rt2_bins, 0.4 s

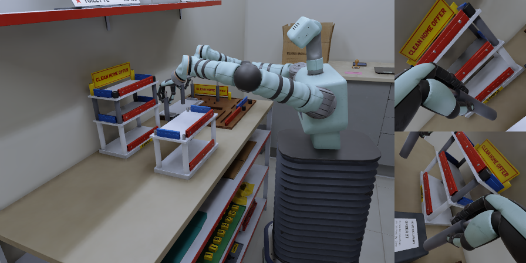R 669 -111 1105, 15 9 -98, 84 52 18, 14, tips 13 25 105, 19 51 106, 3 53 105. L 680 143 1118, 16 -4 -99, -95 24 -17, 14, tips 13 -25 105, 17 -51 106, 3 -53 105. Base. Camera 307 1326 1507, 19 -90 -40, -98 -18 -5

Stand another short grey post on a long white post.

0 107 189 152 125 130 148 255 128 128 128 128 128 128 128 128 128 126 188 151 128 131 146 253 128 128 128 128 128 128 128 128 128 128 128 128
